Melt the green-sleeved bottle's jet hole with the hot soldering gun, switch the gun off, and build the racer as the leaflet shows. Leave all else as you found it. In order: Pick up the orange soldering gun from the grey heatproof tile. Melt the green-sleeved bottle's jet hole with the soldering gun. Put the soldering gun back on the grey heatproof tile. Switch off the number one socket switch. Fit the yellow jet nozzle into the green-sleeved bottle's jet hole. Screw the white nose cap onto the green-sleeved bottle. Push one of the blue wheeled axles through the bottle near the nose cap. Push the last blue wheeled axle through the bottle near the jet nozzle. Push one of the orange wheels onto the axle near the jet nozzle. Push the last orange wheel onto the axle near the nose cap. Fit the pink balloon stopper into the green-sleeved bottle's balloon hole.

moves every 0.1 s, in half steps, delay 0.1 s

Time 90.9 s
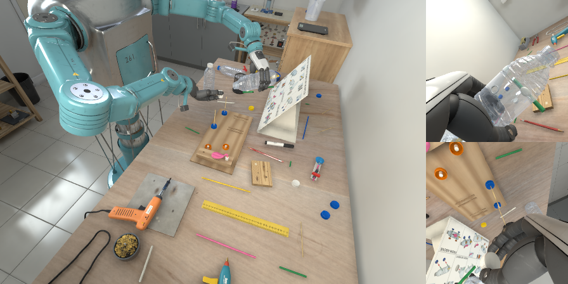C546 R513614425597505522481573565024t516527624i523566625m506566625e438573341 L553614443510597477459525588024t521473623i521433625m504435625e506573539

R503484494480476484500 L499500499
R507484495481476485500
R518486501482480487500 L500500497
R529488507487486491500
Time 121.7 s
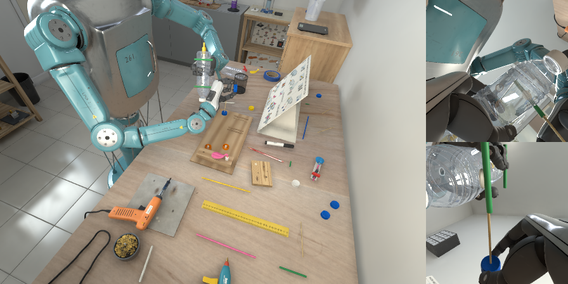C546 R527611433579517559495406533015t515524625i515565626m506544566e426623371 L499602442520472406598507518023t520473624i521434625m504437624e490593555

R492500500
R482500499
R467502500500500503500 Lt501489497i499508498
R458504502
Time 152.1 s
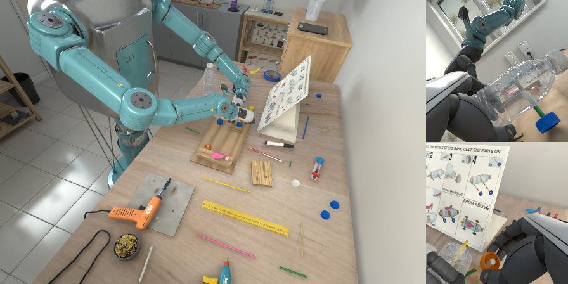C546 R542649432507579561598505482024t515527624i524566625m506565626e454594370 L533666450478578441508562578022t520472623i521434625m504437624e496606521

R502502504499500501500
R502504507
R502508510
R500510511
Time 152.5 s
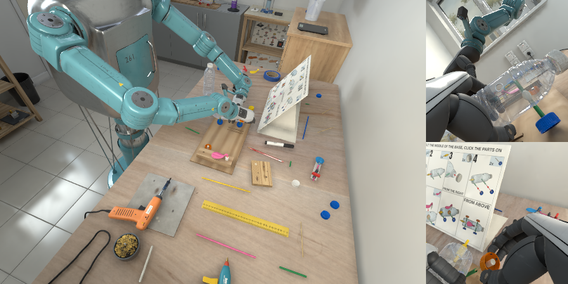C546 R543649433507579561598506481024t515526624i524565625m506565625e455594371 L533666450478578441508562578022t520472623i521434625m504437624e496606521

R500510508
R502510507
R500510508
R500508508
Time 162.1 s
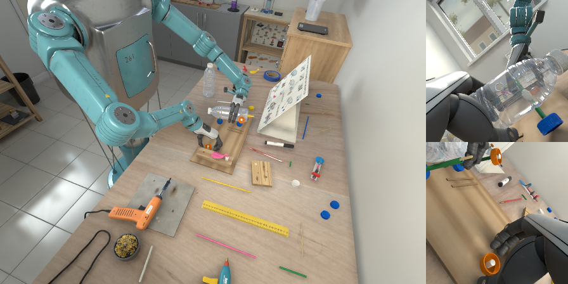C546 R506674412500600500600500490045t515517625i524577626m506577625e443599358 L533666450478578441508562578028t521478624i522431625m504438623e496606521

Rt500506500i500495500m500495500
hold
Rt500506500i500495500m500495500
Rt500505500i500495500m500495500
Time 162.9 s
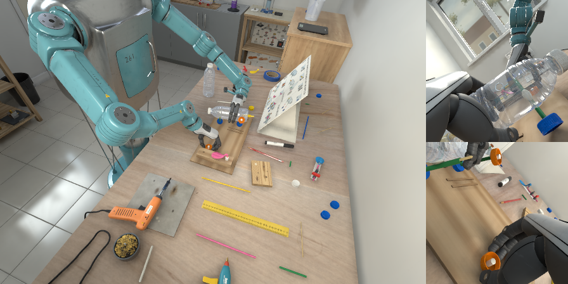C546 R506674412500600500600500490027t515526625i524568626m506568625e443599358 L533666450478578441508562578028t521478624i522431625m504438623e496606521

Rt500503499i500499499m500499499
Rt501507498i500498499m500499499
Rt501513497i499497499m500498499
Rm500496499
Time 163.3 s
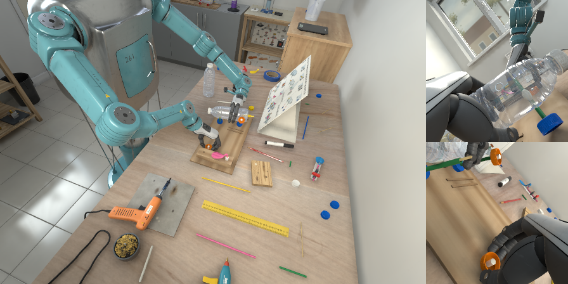C546 R507674412500600500600500490025t515527624i524567625m506567625e443599358 L533666450478578441508562578028t521478624i522431625m504438623e496606521

Ri499494498m500495498
Ri499493498m500494498
hold
hold
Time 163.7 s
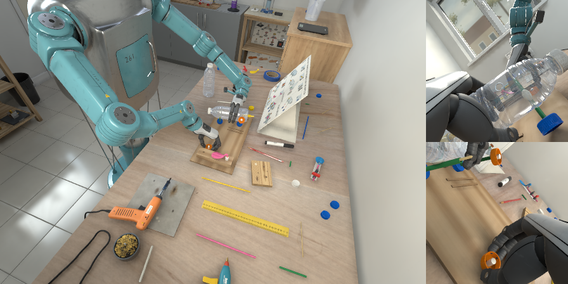C546 R506674412500600500600500490024t515528624i524567625m506566625e443599358 L533666450478578441508562578028t521478624i522431625m504438623e496606521

R500492500
R500480500499498501500e507484495
R501462499e509474490
R501446501500500500500e508468486
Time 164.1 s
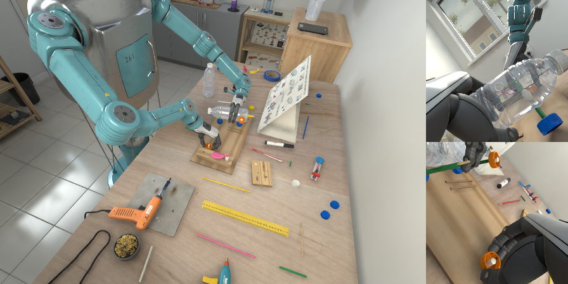C546 R507672412500600500600500491024t515528624i524567625m506566625e444597357 L533666450478578441508562578028t521478624i522431625m504438623e496606520

R506432505507500498500
R509428511513498498500
R512436519522496496500
R517444526531494496500
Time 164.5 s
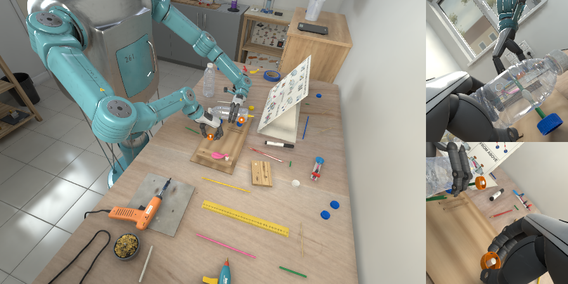C546 R508659413501600504600499492024t515528624i524567625m506566625e444591353 L533666450478577441508562578028t521478624i522431625m504438623e496606520

R518452528535494494500
R518458530537492493500e489492485
R518470533537492493500
R521478530537494493500
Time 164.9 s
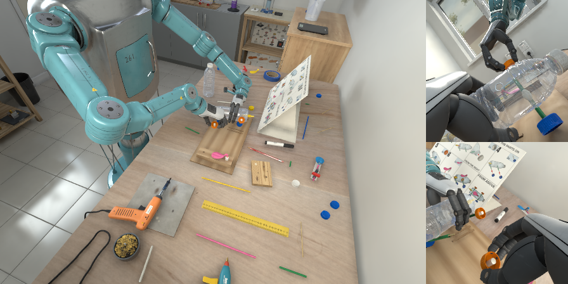C546 R512647421505595531600496497024t515528624i524567625m506566625e442588349 L533666450478578441508562578028t521478624i522431625m504438623e496606520

R518488530537494493500
R517494532535494494500
R517506535529494495500
R514518538524496495500
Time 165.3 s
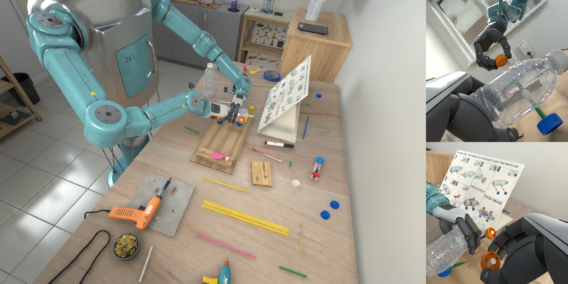C546 R515644428506585552600493499024t515528624i524567625m506566625e440591349 L533666450478578441508562578028t521478624i522431625m504438623e496606521

R508524532514498497500
R505524524
R503516511
hold
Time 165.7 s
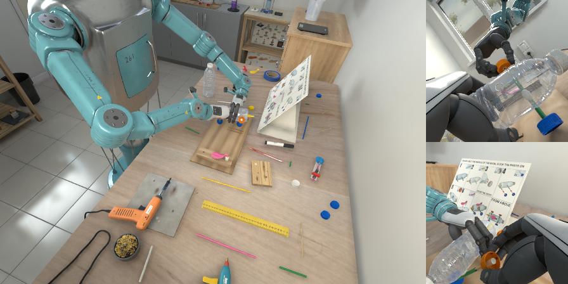C546 R518649436507578562600491501024t515528624i524567625m506566625e441597354 L533666450478578441508562578028t521478624i522431625m504438623e496606521

R500502500
R500500500
hold
R500500500
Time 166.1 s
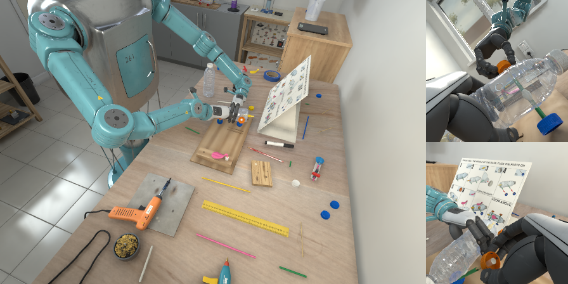C546 R518649436507578562600491501024t515528624i524567625m506566625e441598354 L533666450478578441508562578028t521478624i522431625m504438623e496606521

R500502503
R499506507
R499508510
R498510511501502499500
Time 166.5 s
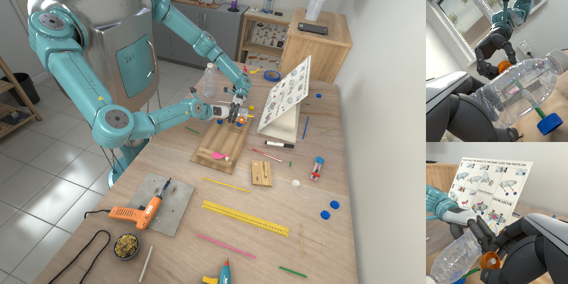C546 R517650437507578562600491501024t515528624i524567625m506566625e441599355 L533666450478578441508562578028t521478624i522431625m504438623e496606521

R500510511
R499510510500500500500
R502508507
R500510506
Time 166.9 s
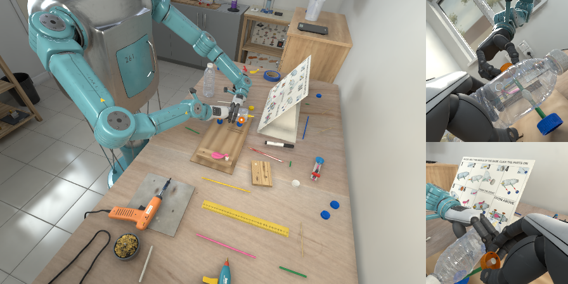C546 R517651439508578562600490500024t515528624i524567625m506566625e440601357 L533666450478578441508562578028t521478624i522431625m504438623e496606521

R500506506
R500504503
hold
hold
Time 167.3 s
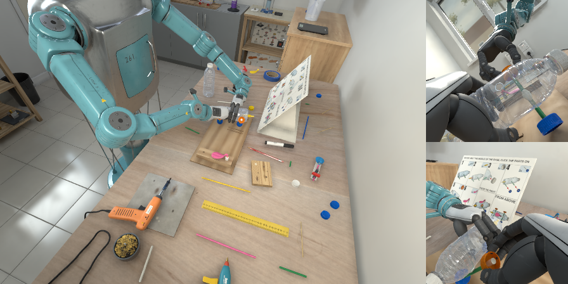C546 R518653440508578562600490500024t515528624i524567625m506566625e441602358 L533666450478577441508562578028t521478624i522431625m504438623e496606521

hold
hold
Rt501513497i499493499m500493498 Lt503481496i499514497
R501500501t502523493i499488497m500489496 Lt503472492i498520495m500503499
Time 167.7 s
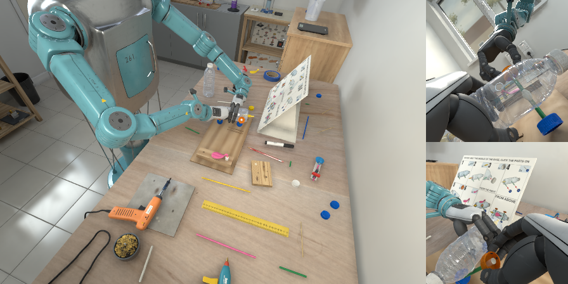C546 R518653440508578562600490500024t515528624i524567625m506566625e441602358 L533666450478578441508562578028t521478624i522431625m504438623e496606521

R500502503t503529489i498485495m499486494 Lt503469490i498523494m500505499
R500504506 L500502500i499523493m500504498
R500508508t504530489i498484495m499485494
R502512510 Lm500502499
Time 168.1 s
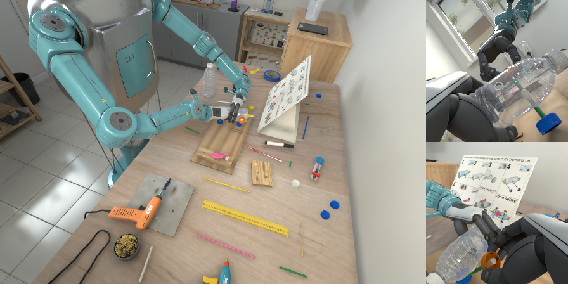C546 R518654440508578562600490500022t515529624i524566625m505566625e441603359 L533666450478577441508562578023t522475623i521432624m504441623e496606520

R500516511 L500502500
R500520511
R501520514
R499522513e505506513
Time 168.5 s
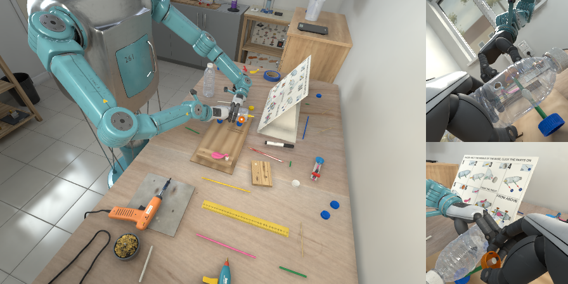C546 R518655441508578562599490500021t515528624i525565625m506565625e441604360 L533666450478578441508562578023t521475623i521433624m504441623e496606520

R499520513
hold
hold
hold
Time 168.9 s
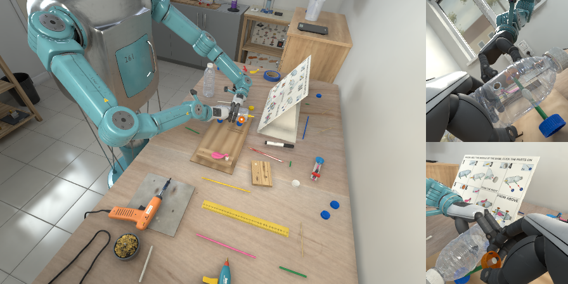C546 R518655442508578562599489500021t515528624i525565625m506564624e442604361 L533666451478578442508561579023t521475623i521433624m504441623e496606520

hold
R497514506
R497508500
R497500494
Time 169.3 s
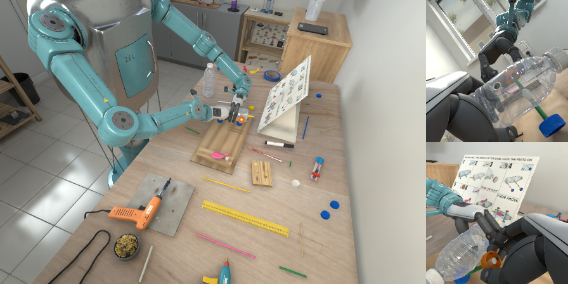C546 R518655442508578562599490500021t515528624i525565625m506564624e441604361 L533666451478578442508561579023t521475623i521433624m504441623e496606520

R497492492 L498504496
R498488487
R500488489
hold
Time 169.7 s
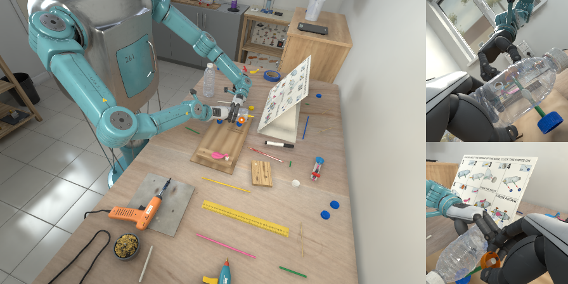C546 R518654440508578562600490500021t515529624i525565625m506565625e441602359 L533666450478577441508562578023t522475623i521433624m504441623e496606520

R500494497
hold
hold
hold
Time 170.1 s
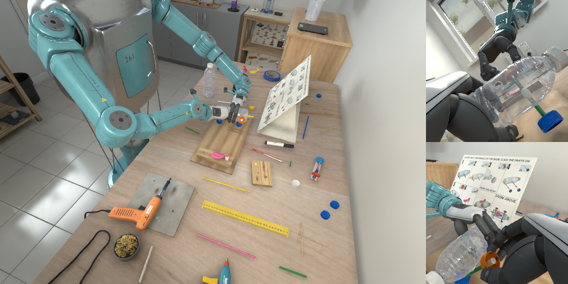C546 R517653440507578562600490500021t515529624i525565625m506565625e441602358 L532666449478577440507562578023t523475623i521433624m504441623e495606520

hold
R501498499t501517495i498491498m500492497 Lt500474493i499519495m500501500
R501500501t500502500i500499500m500499500 Lt500478495i499517497m500499501
R500502503t500499500i500501500m500501500 Lt500480496i499515497m500498501
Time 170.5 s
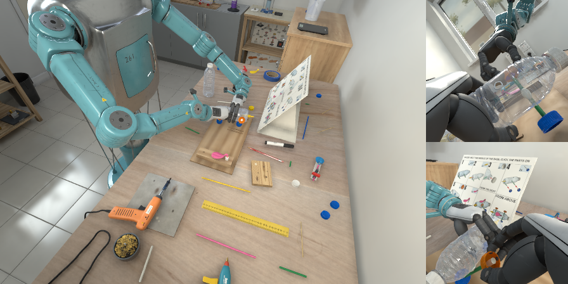C546 R518653440507578562600490500022t515528625i525566626m506566625e441602358 L533666449478577440507562578023t522475623i521433624m504440623e495606520

R500502503t500499500i500501500m500501500 Lt500482497i499514498m500498501
Rt500499499i500502499m500502499 Lt501483496
Rt500498500i500503500m500502500 Lt501484497i499514498
R500496497t501492500i500507500m500508500
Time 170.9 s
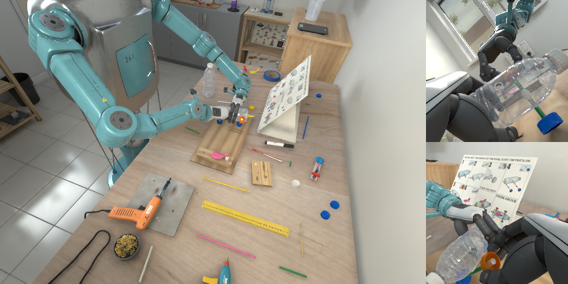C546 R518654440508578562600490500027t515526625i525568625m506568625e441602359 L533666450478577441508562578027t521476623i521430625m504438624e495606520

R500490492i499506500m500508500 Lt501485498i499514497
R498478482t500495500m501505500 Lt501486498
R496470475
R497470473
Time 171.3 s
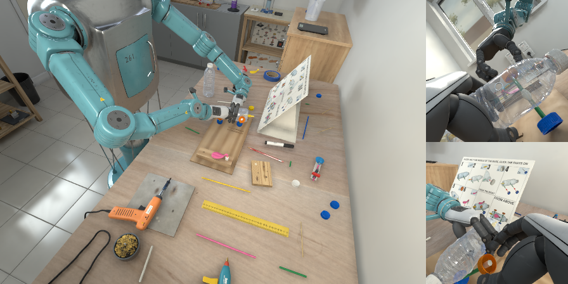C546 R517650438508578562600490500041t515519625i524574625m506575625e441601357 L533666450478577441508562578027t521477624i521431625m504438624e496606520

R498476482m500499500 Lt500485497i500512498m500499500
R501486490
R500496497
Lt500486498
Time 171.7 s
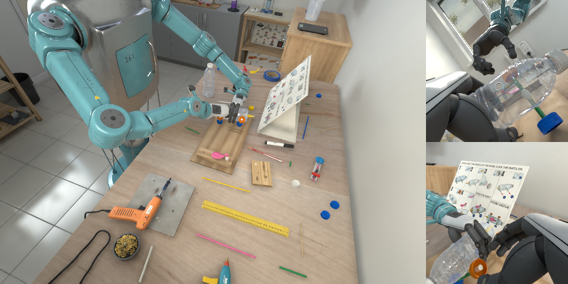C546 R517646434508578562600490500040t515519625i524574625m506574625e440597353 L533666450478577441508562578027t521477624i521431625m504438624e496606520

hold
R501500499 L500502500
R503498494497498500500 L500494500
R504496490494496500500 L499486499
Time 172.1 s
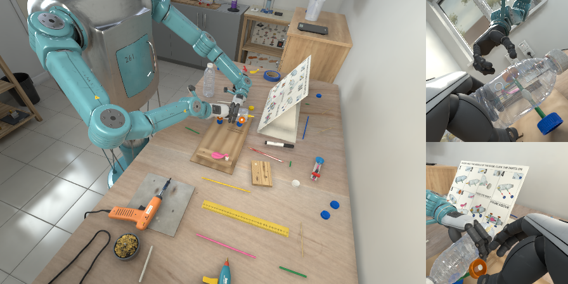C546 R517646434507578562600490500040t515519625i524574625m506574625e440597353 L533666450478578441508562578028t521477624i521431625m504437624e496606520

R506494484492492500500 L498472496500498500500
R506494479487488502500 L498464496503494500500
R510492474485486502500 L495468490506488500500
R510490474483486501500e527434495 L492480485507480501500
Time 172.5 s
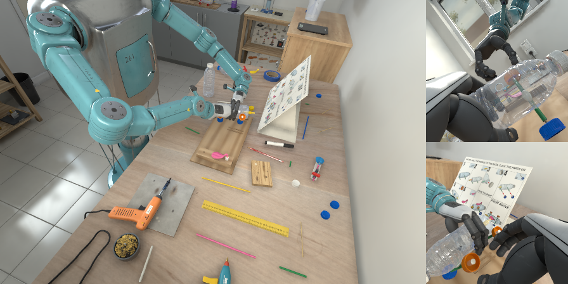C546 R518645430503583556599491508040t515519625i524574625m506574625e443590351 L532660449480579442505560580028t520477624i521431625m504437624e496603528

R509490473483486501500 L489492482511472502500
R510490471485486502500 L489500482514468502500
R510490471485486502500 L489502482516466501500
R510490471483486501500 L489504479516466501500
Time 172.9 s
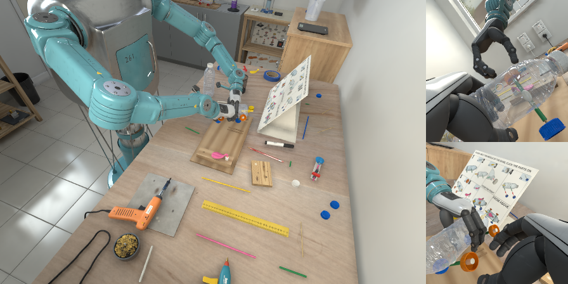C546 R520643424497589546598493519040t515519625i524574625m506574625e448577351 L531659445491584446488553584028t520477624i521431625m504437624e495601539

R509490473483486501500 L489504479517466502500
R509488473483486501500 L489502479517466502500
R509490473483486501500 L491502478516466501500t502485497
R510492471485488502500 L491504478516466501500
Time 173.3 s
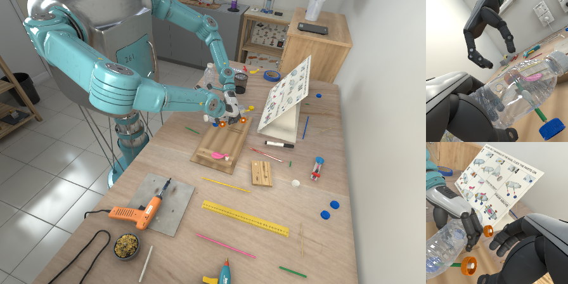C546 R522641417493594534595496530040t515519625i524574625m506574625e451567352 L529660441502590456466542584028t520477624i521431625m504437624e497594542

R509490473486486501500 L491504478516466501500
R509490473484486499500 L492502479517466499500
R509490473483486501500 L492502479518466501500
R510490474483486501500 L491504481517466502500
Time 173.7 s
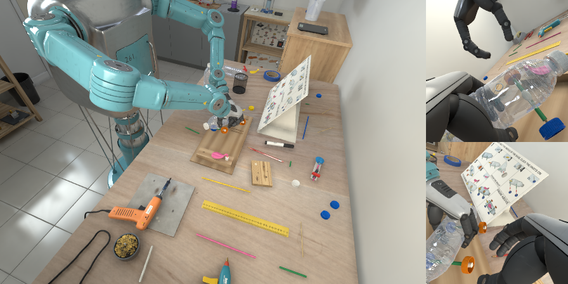C546 R524639411490597522592500539040t515519625i524574625m506574625e451565352 L527661437511594468445533577028t520477624i521431625m504437624e504585533

R509492476486488501500 L491508481517468505500
R506494479487490502500 L494508483517470508500
R505496486492492500500e506490505 L497510486516476515500
R504498493494496500500 L498512490515480522500
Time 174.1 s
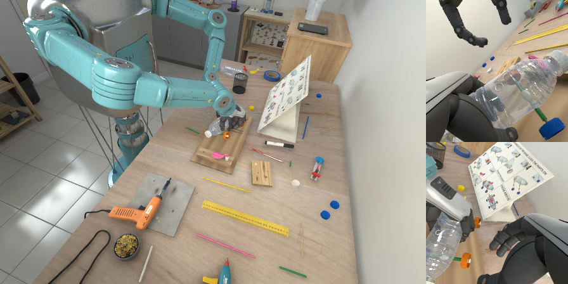C546 R525638406487599512588506546040t515519625i524574625m506574625e452564353 L525663434512598482427521565028t520477624i521431625m504437624e507583522

R503498497 L501514496514482526500
L500516497513484531500
L500518497511484532500e503476462
L500516497511484532500
